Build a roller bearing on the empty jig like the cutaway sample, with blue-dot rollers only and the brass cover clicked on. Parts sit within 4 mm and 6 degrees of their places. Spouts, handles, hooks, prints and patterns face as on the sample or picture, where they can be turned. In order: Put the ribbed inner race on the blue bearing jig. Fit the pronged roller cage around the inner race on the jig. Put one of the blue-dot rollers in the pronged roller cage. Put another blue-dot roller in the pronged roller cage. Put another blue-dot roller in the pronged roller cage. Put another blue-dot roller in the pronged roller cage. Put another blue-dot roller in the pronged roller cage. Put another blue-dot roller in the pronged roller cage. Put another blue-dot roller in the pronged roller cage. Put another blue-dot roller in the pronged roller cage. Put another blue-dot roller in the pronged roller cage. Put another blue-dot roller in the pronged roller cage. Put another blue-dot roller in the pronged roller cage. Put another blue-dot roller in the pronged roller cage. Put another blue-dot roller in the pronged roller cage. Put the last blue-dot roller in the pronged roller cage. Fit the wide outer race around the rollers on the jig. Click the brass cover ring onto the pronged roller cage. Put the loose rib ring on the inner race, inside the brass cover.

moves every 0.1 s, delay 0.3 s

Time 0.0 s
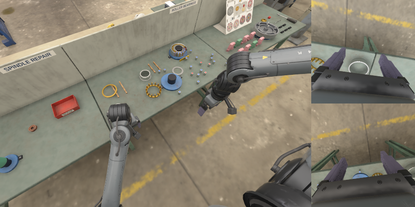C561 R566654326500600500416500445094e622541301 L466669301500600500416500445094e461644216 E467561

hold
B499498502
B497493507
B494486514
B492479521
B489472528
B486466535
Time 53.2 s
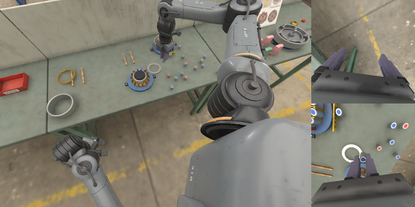C564 R510658402500600500571500430018e570571366 L430668263500600500472500404094e482643195 E427564

R470506488
R483508493
R493505498
hold
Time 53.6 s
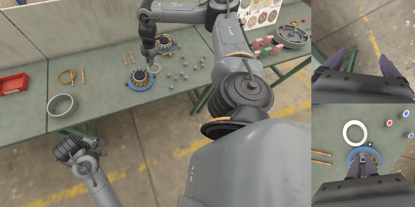C564 R488659394500600500571500430018e554571369 L430668263500600500472500404094e482643195 E427564

R500500500
hold
hold
R501504500
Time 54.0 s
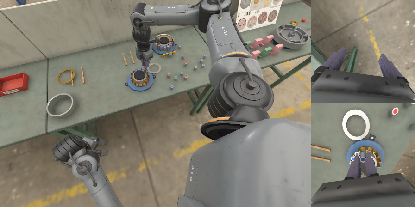C564 R484661392500600500571500430018e550572369 L430668263500600500472500404094e482643195 E427564

R501509501
R500514500
R499515500
R500515500
R500514500
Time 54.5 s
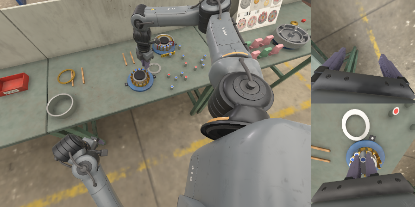C564 R484663392500600500571500430018e550572369 L430668263500600500472500404094e482643195 E427564

R500512500
R500510500500500500518
R500506500
hold
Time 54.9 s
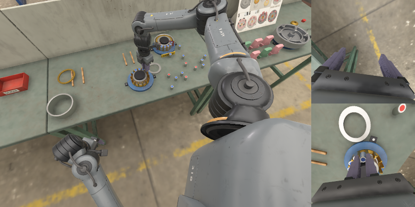C565 R484670392500600500571500430018e548574369 L430668263500600500472500404094e482643195 E427564

hold
hold
hold
hold
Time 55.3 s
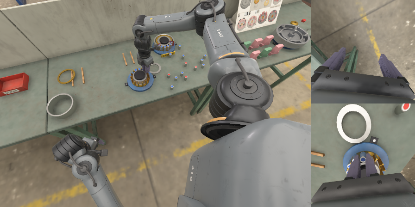C565 R484673392500600500571500430021e547575369 L430668263500600500472500404094e482643195 E427564

hold
R500493500
R502487499500501500500
R511485493500503500500
R522487486500506500500
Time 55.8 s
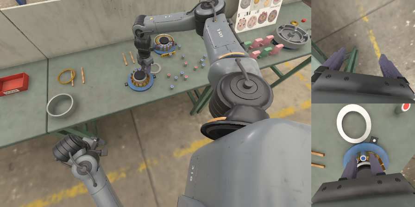C565 R484672392500600500571500430036e547574369 L430668263500600500472500404094e482643195 E427564

R534493479500508500500
R541498474500509500500
R543500472500511500500
R543500472499511500500e544498487 Le500500501
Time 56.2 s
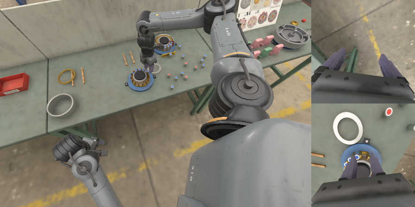C564 R491666387500600500566500425036e555573369 L430668263500600500472500404094e482643195 E427564

R543500472499511500500e544500484
R542502472500511500500e542499482
R538509475500511499500e533498483
R530515480499510500500
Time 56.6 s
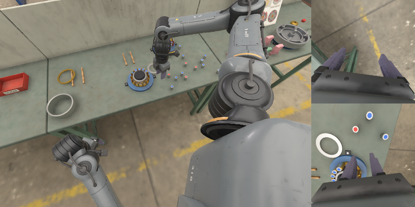C564 R510666375499600500554500416036e575570365 L430668263500600500472500404094e482643195 E427564

R517516489499506500500
R507514496500503500500
R501508500500502500500
hold
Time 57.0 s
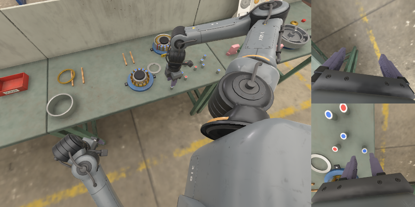C565 R525670366500600500540500408036e590570358 L430668263500600500472500404094e482643196 E427564

R500500500
hold
R500501500
R500507501
R501513501
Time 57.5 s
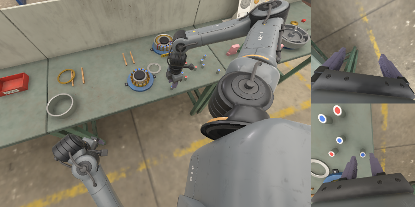C564 R526673365500600500538500407036e590570358 L430668263500600500472500404094e482643195 E427564

R501514501
R501512500
R501508500
hold
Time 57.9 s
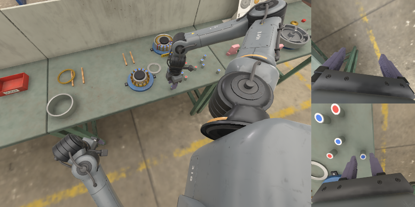C564 R526677365500600500538500407036e589570358 L430668263500600500472500404094e482643195 E427564

hold
R500499500500499500476
hold
R500500500
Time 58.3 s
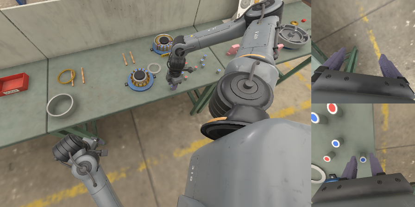C564 R526680366500600500538500407036e587570359 L430668263500600500472500404094e482643195 E427564

hold
hold
hold
hold
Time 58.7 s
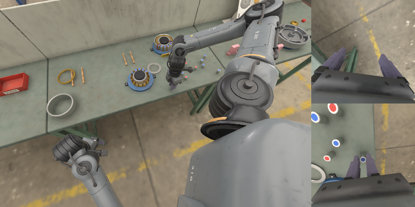C564 R526680366500600500539500408019e587570359 L430668263500600500472500404094e482643195 E427564

hold
R500493500500500500490
R500485500
R499471500e512500493
R497460501
R487458508e498492501 Le500500500
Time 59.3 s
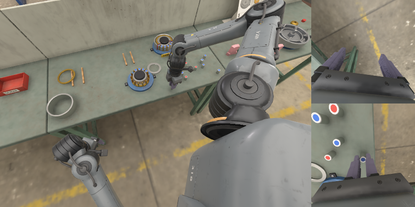C565 R526678365500600500539500408018e588570359 L430668263500600500472500404094e482643195 E427564

R475464515e481487511 Le500500501
R463478521e466491518
R455492524
R452499524
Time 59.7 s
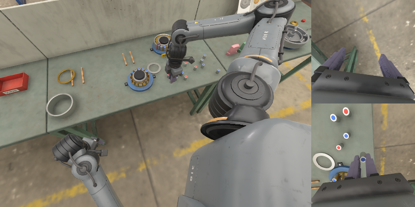C565 R522661368500600500539500408018e591568357 L431668263500600500472500404094e482643196 E427564

R453500525
R456502524
R461504522
R473506516
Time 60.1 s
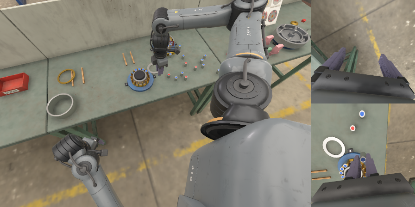C565 R503658378500600499539499408018e574568365 L430668263500600500472500404094e482643196 E427564

R485508509
R494505504
hold
R500500500
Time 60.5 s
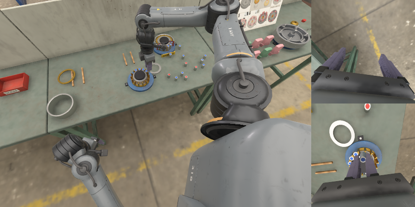C564 R488660386500600499539500408018e557572369 L430668263500600500472500404094e482643195 E427564

hold
hold
R501505500
R501510500
R500513500
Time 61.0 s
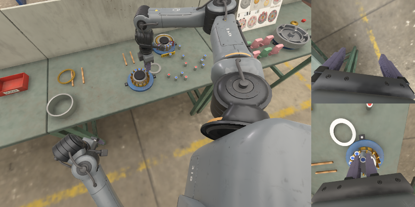C565 R487661387500600500539500408018e555573369 L430668263500600500472500404094e482643196 E427564

R500515500
R500515500
R500514500
R500512500
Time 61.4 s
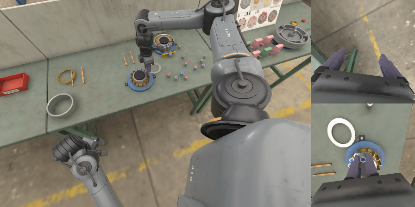C565 R487666387500600500539500408018e554574369 L430668263500600500472500404094e482643196 E427564

R500510500500500500518
R500506500
hold
hold
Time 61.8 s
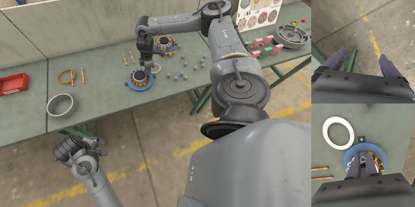C565 R487672387500600500539500408018e553575369 L430668263500600500472500404094e482643196 E427564

hold
hold
hold
hold
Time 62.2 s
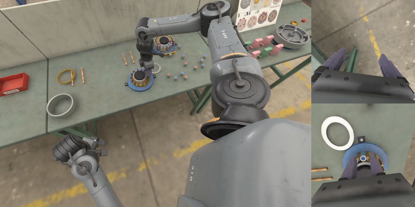C564 R487673387500600500539500408036e553576369 L430668263500600500472500404094e482643196 E427564

R500494500
R502488500500501500500
R511486499500503500500
R523486498500505500500
R536491497500508500500
R546497496500510500500
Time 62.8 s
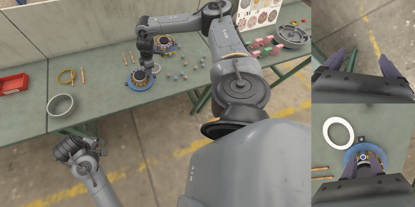C565 R488670387500600500538500407036e554575369 L430668263500600500472500404094e482643196 E427564

R550500496500511500500e542488489
R550501496500511500500e542489486
R549500495499511500500e539489484
R548501496499511500500e538489482
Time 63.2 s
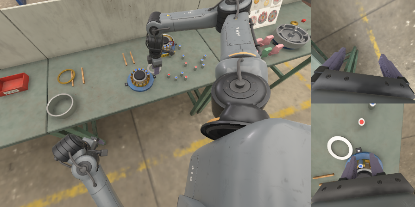C564 R502666385500600500527500404036e568570367 L430668263500600500472500404094e482643196 E427564

R541509497500511500500e528491485
R533516497500510500500
R519516498500507500500
R507513500
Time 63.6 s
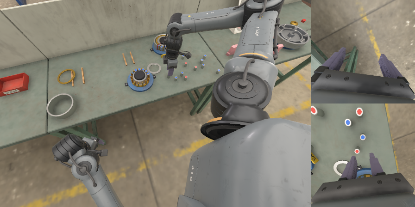C564 R524666384500600500510500401036e585565360 L430668263500600500472500404094e482643196 E427564

R501507500500501500500
hold
hold
R500500500
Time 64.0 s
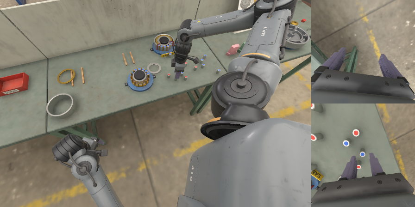C565 R533673383500600500500500400036e590563357 L430668263500600500472500404094e482643196 E427564

R500501500
R500507501
R501513501
R501515501
R500513501
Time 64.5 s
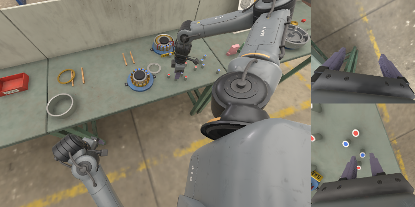C564 R533673383500600500499500400036e590563357 L430668263500600500472500404094e482643196 E427564

R500508500
hold
hold
R500500500500500500476
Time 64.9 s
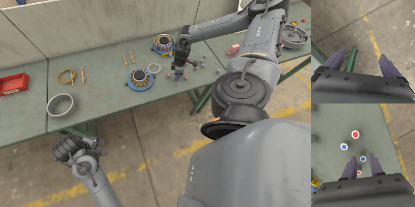C564 R534679383500600500499500400036e587564359 L430668263500600500472500404094e482643196 E427564

hold
hold
hold
hold
hold
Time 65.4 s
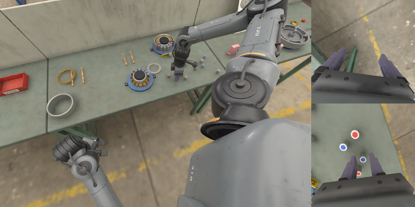C564 R534680383500600500499500400033e587565359 L430668263500600500472500404094e482643196 E427564

hold
R501499500500500499490
hold
R500500500500500500500
hold
